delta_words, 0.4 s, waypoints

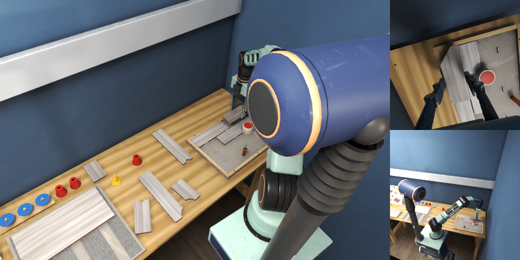R 245 906 1008, 0 100 -1, 65 -1 -76, 56. Base. Camera 975, 3 72 69, 100 -4 0

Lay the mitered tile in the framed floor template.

R left 1 down 16 tipaway 0 close 10 B500500500
